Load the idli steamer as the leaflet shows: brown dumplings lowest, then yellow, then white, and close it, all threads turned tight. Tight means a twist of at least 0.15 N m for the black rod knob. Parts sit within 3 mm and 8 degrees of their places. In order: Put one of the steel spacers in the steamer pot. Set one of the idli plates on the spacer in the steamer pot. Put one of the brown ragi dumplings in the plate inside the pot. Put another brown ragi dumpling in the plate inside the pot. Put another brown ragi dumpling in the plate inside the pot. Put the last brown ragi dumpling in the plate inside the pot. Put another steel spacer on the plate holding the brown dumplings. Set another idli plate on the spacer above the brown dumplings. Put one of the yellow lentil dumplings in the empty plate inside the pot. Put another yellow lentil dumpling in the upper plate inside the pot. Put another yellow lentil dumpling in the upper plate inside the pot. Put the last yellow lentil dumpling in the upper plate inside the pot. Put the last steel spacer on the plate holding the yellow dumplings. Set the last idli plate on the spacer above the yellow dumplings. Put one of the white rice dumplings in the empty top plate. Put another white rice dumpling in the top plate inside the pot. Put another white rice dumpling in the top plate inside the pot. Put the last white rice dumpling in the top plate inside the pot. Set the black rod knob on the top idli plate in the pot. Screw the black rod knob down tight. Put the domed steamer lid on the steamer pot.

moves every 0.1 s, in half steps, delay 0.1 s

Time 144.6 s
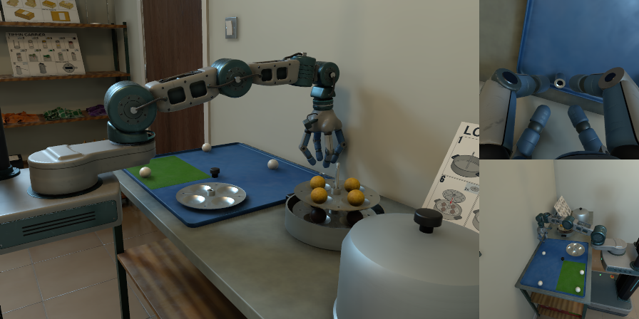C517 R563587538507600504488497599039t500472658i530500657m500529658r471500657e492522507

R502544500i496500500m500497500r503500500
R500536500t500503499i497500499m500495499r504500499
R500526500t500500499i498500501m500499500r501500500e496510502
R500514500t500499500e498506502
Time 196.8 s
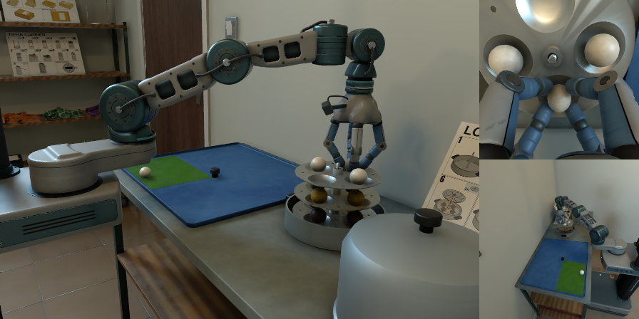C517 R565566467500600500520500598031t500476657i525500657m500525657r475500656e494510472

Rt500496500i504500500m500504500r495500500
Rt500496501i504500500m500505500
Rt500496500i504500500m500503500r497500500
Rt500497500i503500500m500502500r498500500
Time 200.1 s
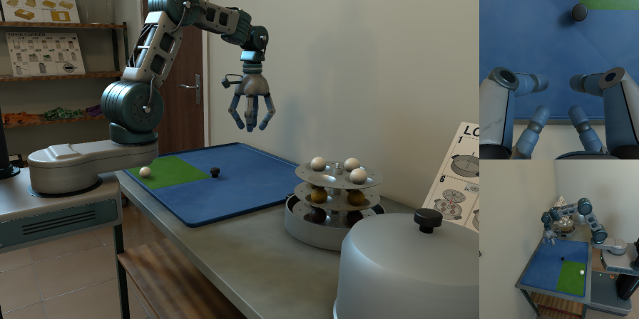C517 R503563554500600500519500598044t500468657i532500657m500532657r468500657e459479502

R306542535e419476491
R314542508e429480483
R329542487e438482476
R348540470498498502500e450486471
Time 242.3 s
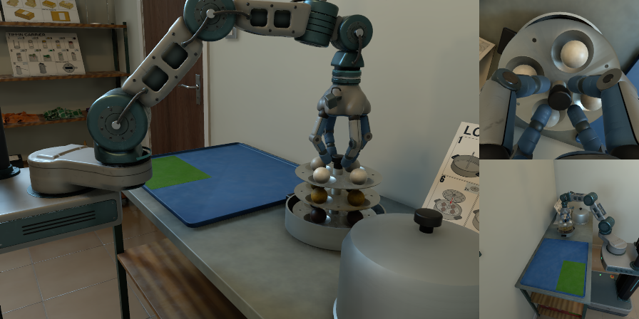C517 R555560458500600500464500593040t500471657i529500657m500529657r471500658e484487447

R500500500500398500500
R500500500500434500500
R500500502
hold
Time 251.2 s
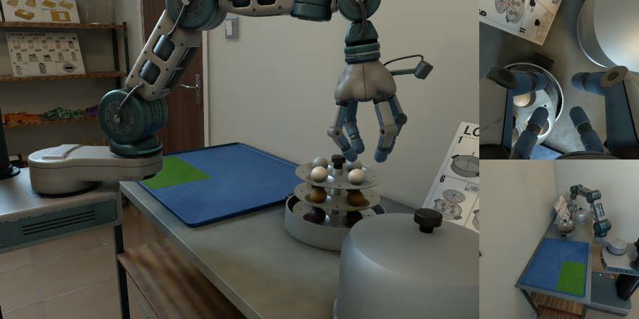C517 R559546421517598496404516475050t500466657i535500658m500535658r465500657e479482445

R511490395491496485500
R511492397489496485500
R511492399489496485500
R511494399489496487500
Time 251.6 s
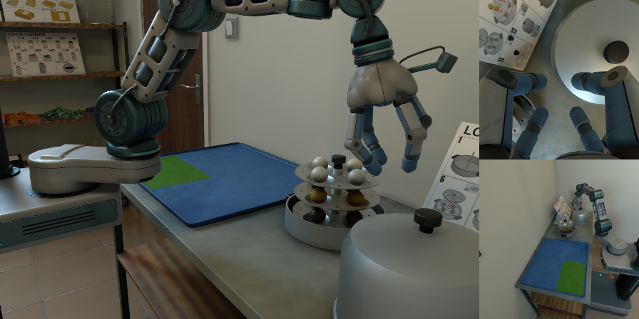C517 R562544399528596490407524471050t500466657i535500658m500535658r465500657e478483435

R510496403489498489500
R509500417489498491500
R508504435491498493500
R507508453494500494500
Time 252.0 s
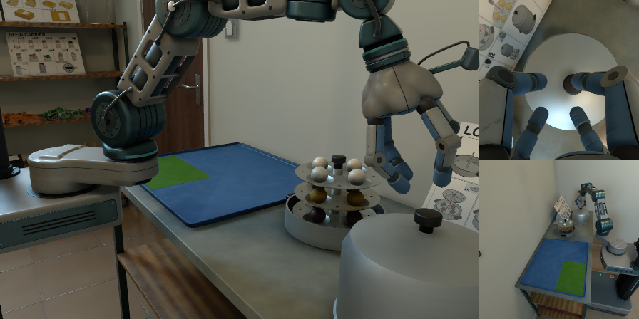C517 R564544379535592484410528467050t500466657i535500658m500535658r465500657e479486426

R504510472496500496500
R501504488
hold
R500500500
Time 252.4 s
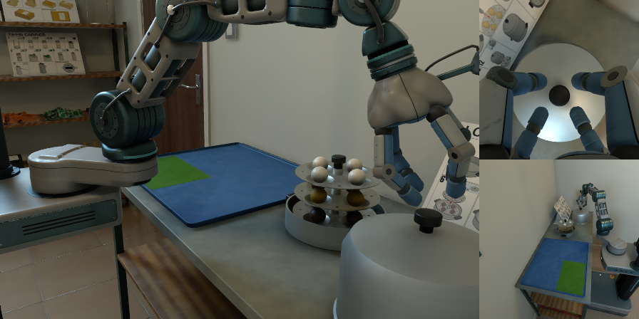C517 R565545374537591482411529466050t500466657i535500658m500535658r465500657e479487423

hold
hold
R500512502
R498530502498498502500
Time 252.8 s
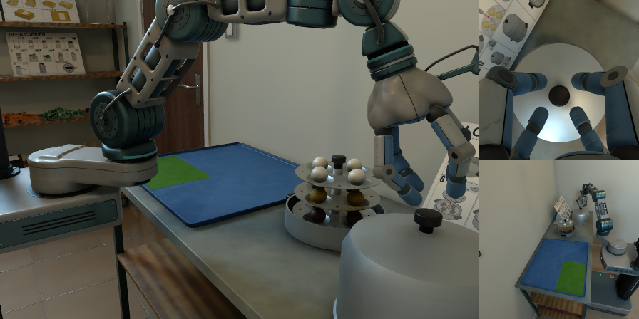C517 R565545374537591482411530466050t500466657i535500658m500535658r465500657e479487423

R498542502
R500542500
R500536500
R500528500
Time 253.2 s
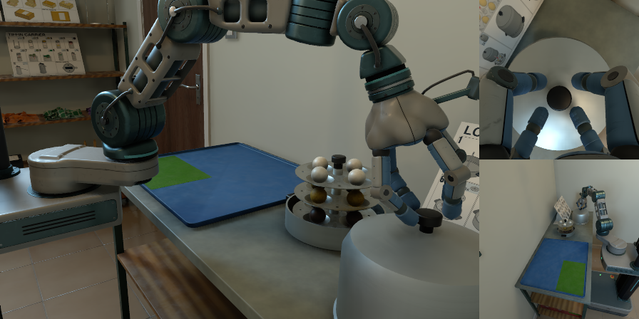C517 R565554374536591482411528465050t500466657i535500658m500535658r465500657e480488423

R500514502
R498504500
hold
R500502500
Rm500501500
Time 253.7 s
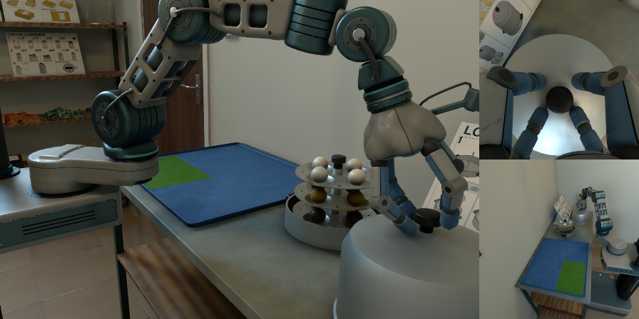C517 R565556374536591482411528465049t500466657i535500658m500534658r465500657e480488424

Rt500505500i495500500m500495500r504500500
hold
Rt500505500i495500500m500495500r504500500
Rt500505500i495500500m500495500r504500500
Rt500505500i495500500m500495500r504500500
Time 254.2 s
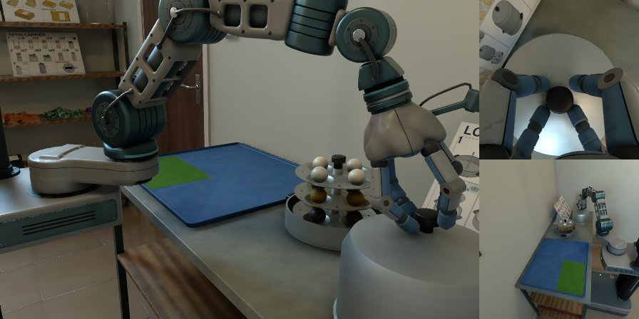C517 R565556374536591482411528465039t500471657i530500658m500529657r469500657e480488424

Rt500505500i495500500m500495500r504500500
Rt500505500i495500500m500501500r504500500
Rt500499500i495500500m500501500r504500501
Rt500507497i489500495m500488495r509500496
Rt500516492i476500487m500473487r523500488
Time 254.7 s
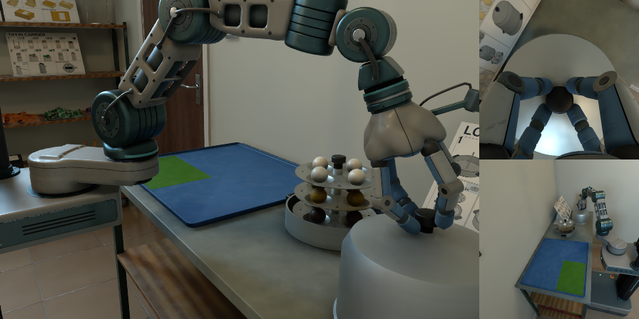C517 R565556374536591482411528465035t500475658i526500658m500528658r473500658e480488424

Rt500524487i465500478m500462478r534500479
Rt500523487i465500478m500463477r534500479
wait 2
R500488500m500464478
R500466502500498500500
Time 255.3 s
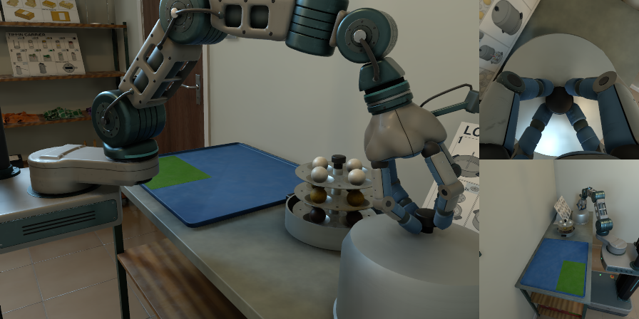C517 R565557374536592482411528465029t500477656i524500657m500526657r475500657e480489424

R499436508
R494408524498494500500
R493396541498490502500
R494400559498486502500
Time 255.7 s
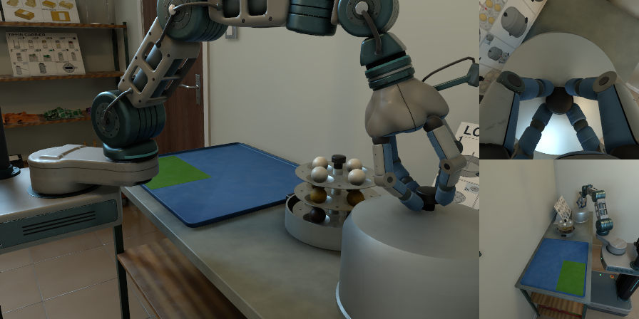C517 R565546376536592482411528463029t500477656i524500657m500526657r475500657e479487425

R491412571500486502500
R489418583500486502500
R488426589500484502500
R486434593500484502500
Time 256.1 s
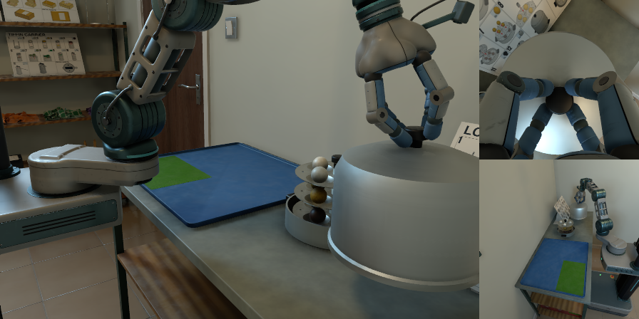C517 R563527390536592485415526455029t500477656i524500657m500526657r475500657e476482431

R486440597502484502500
R487444603502484502500
R487448603500484500500
R485452603500484498500
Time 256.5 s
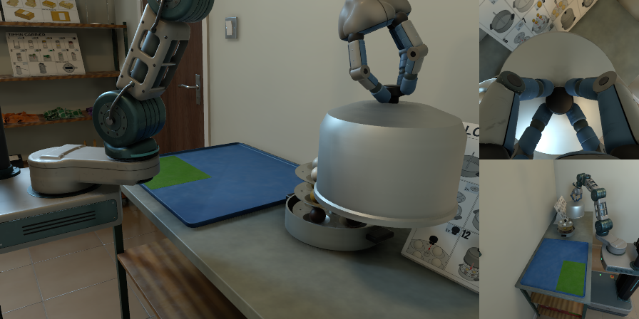C517 R560515410536593490420525445029t500477656i524500657m500526657r475500657e472478438

R483454607500484496500
R483458605502484494500
R485464607502484494500t500521489i466501478m500463477r534501479
R485472605502484496500
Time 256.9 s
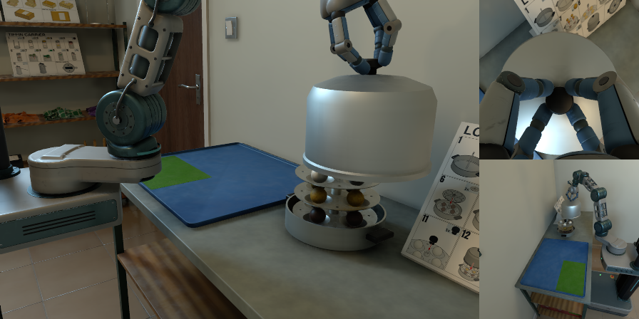C517 R557506432540591494428527436029t500477656i524500657m500526657r475500657e466475447

R487484601502486500500i466501478r534501479
R488504587502490506500i466501478r534501479
R492522563503492512500i466501478r534501479
R496530536501494512500i466501478r534501479
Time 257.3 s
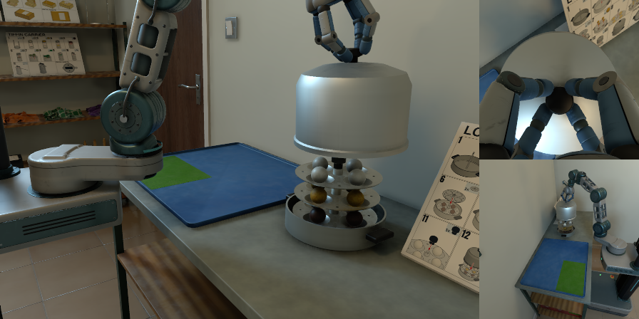C517 R555503453541591499434528430029t500477656i524500657m500526657r475500657e463473455

R499526512501496510500i466501478r534501479
R496512504i466502478r534502479
R496502500500500502500i466502478r534502479
Ri466502478r534502479
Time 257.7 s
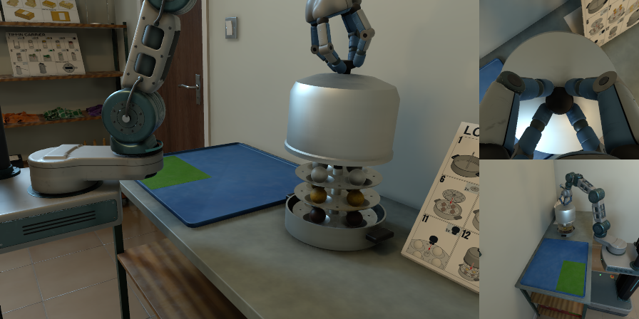C517 R554509458534594501435524428029t500477656i524500657m500526657r475500657e465474456

Ri466502478r534502479
Ri466502478r534502479
R496510498500500498500i466502478r534502479
R494528500500500496500i466502478r534502479
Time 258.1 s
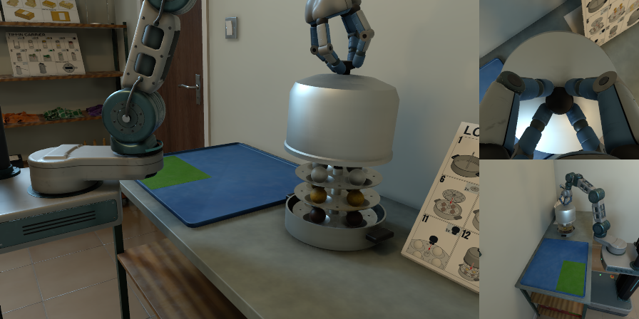C517 R554509458534594500435524428029t500477656i523500657m500526657r475500657e465474457

R492550505498500494500i466502478r534502479e462490539
R492568503498500494500i466502478r534502478e464492538
R494578502i466502478r534502478e474494526
R496578498i466502478r534502478e487498513
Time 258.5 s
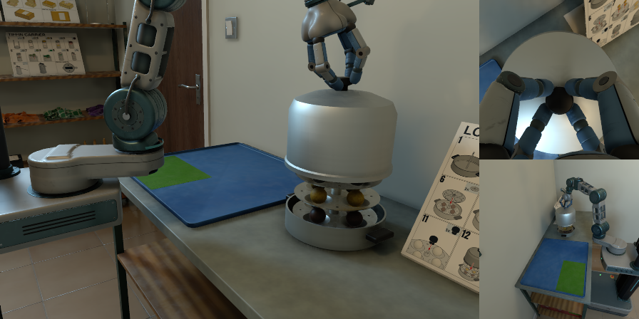C517 R553520458537593500436526428029t500477656i523500657m500526657r475500657e458472462

R498568498i466502478r534502478e494498506
R498558500i466502478r534502478e498500504
R498540502i466502478r534502478e500500502
R498528500i466502478r534502478
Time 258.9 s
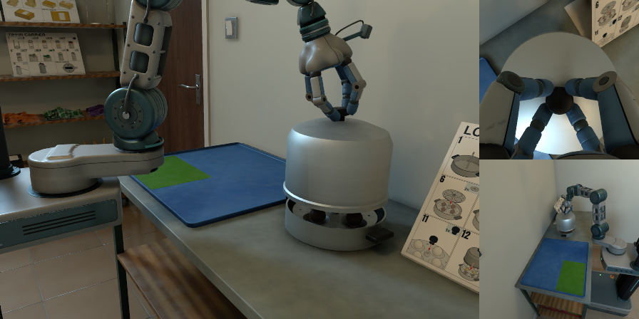C517 R553535458537593500436526428029t500477656i523500657m500526657r475500657e457472464

R498514500i466502477r534502478
Ri466502478r534502478
R498496500i466502478r534502478
Ri466503478r534503478
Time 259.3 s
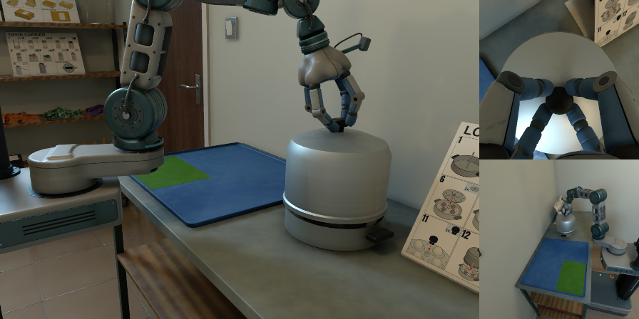C517 R553540458537593499436526428029t500477656i523500657m500526657r475500657e457472464

Ri466503478r534503478
Ri466503478r534503478
Ri466503478r534503478
R498500500i466503478r534503478
R498504498t500520490i466503478r534503478
R500506498i466503478r534503478
R500508498502500498500i466503478r534503478
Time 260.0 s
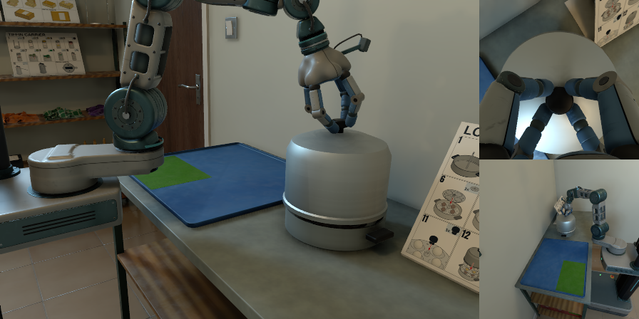C517 R553540458537593500436526428029t500477656i523500657m500526657r475500657e457472464

R498508498i466503478r534503478
R498508498i466503478r534503478
R498506500i466503478r534503478
R498508500i466503478r534503478
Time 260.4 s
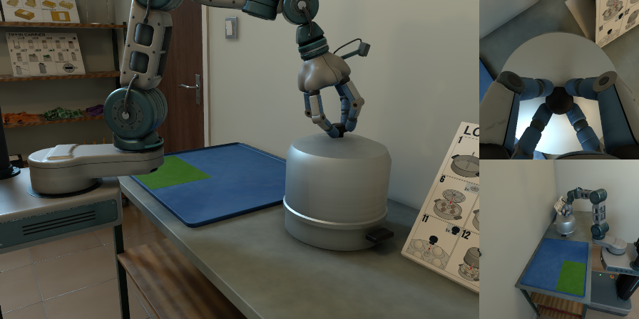C517 R553543457538592500436527428029t500477656i523500657m500526657r475500657e457472464

R498508500i466503478r534503478
R498504500i466503478r534503478
R498502500i466503478r534503478
Ri466503478r534503478
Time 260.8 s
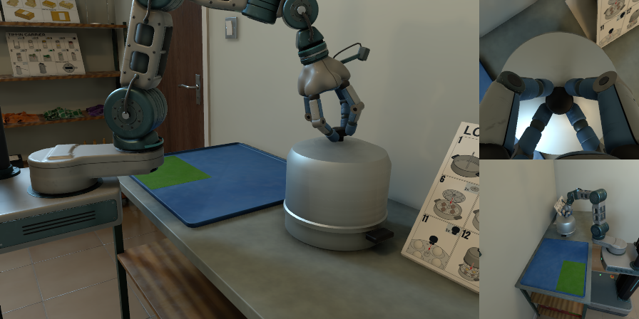C517 R553545458538592500436527428029t500477656i523500657m500525657r475500657e457472464

R498496500i466503478r534503478
Ri466503478r534503478
Ri466503478r534503478
Ri466503478m499463477r534503478
Ri466503478m499463477r535503478
Ri466503478m499463477r535503478
R498500498t500513494i476502487m500474487r524502487
Rt500503499i494501498m500494498r506501498
Rt500498500i502500500m500502500r498500500
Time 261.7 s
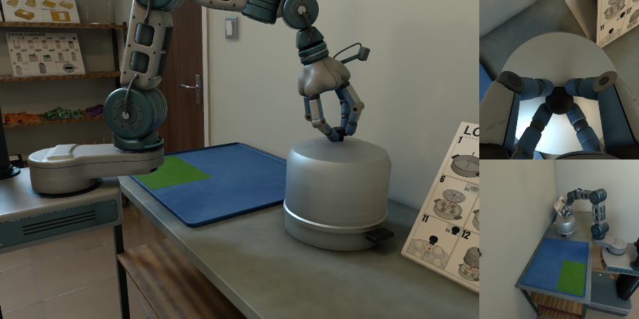C517 R553545458538592500436527428030t500477656i524500657m500526657r475500657e457472464

Rt500497500i503500500m500504500r496500500
Rt500494500i507500500m500506500r494500500
Rt500491500i509500500m500508500r491500500
Rt500491500m500505500r495500500
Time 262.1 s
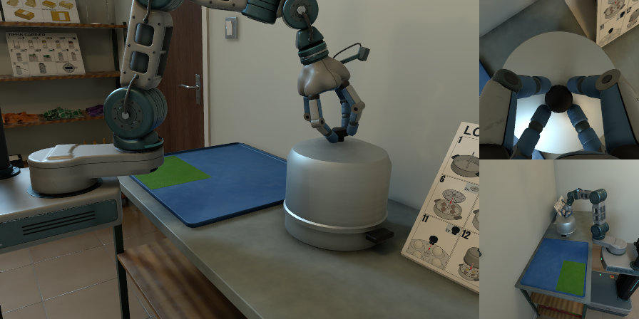C517 R553545457538592500436527428040t500471657i529500657m500530658r470500657e457472464

Rt500495500i504500500
R500494500t500499500m500502500
R500476500
R494458500m500501500
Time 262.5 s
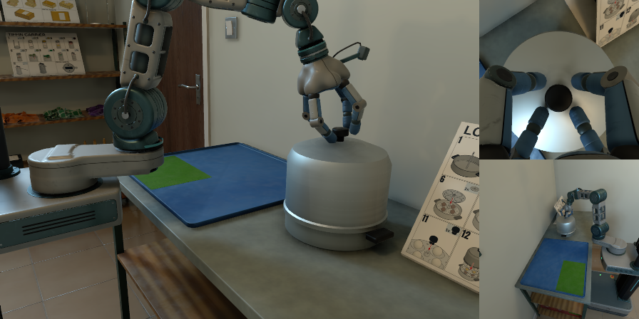C517 R553544457538592500436527428050t500465657i535500658m500534657r466500657e457472464

R474446500500500504500
R450444499501500508500
R430450499499500510500
R418460499499500512500
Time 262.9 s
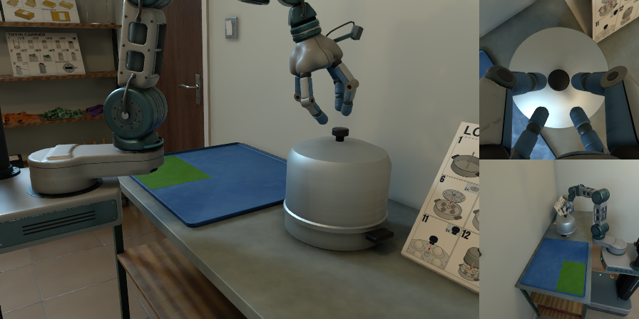C517 R546533457535593500435525428051t500465657i535500658m500535657r466500657e452471464

R414468500501500514500
R418474499501500514500
R428484499501500512500
R442492500499500510500
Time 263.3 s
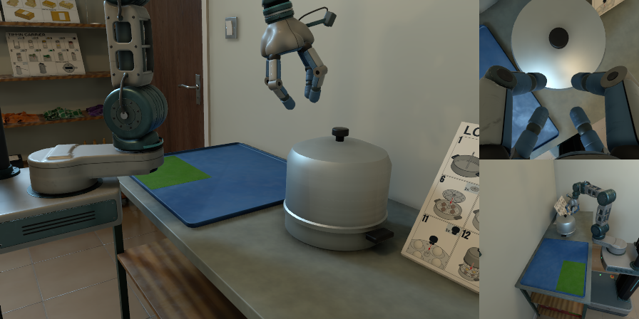C517 R529526457528596500433520428051t500465657i535500658m500535657r466500657e440470465

R460502499499500508500
R476510500500500506500
R488508501
hold
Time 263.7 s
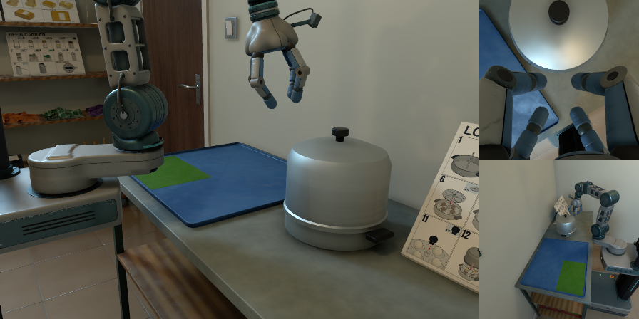C517 R521527457524597500433517428051t500465657i535500658m500535657r466500657e434471466

R500500500
hold
hold
hold
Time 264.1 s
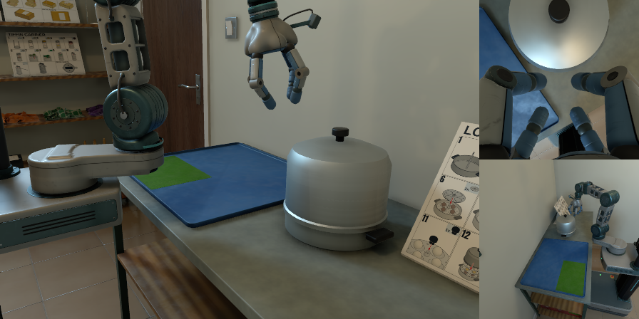C517 R521527457524597500433516428051t500465657i535500658m500535657r466500657e434471466

hold
hold
hold
hold
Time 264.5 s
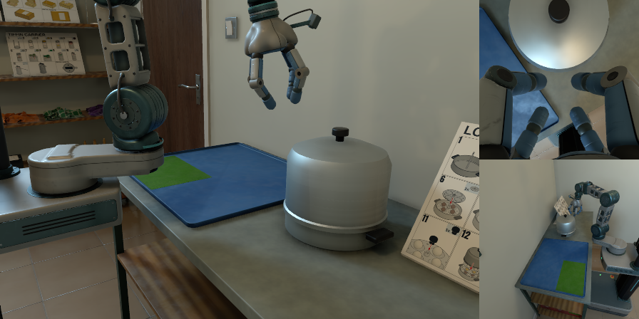C517 R521527457524597500433516428051t500465657i535500658m500535657r466500657e434471466

hold
hold
hold
hold
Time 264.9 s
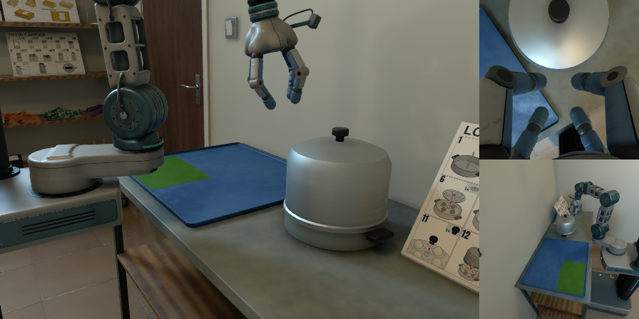C517 R521527457524597500433516428051t500465657i535500658m500535657r466500657e434471466

done
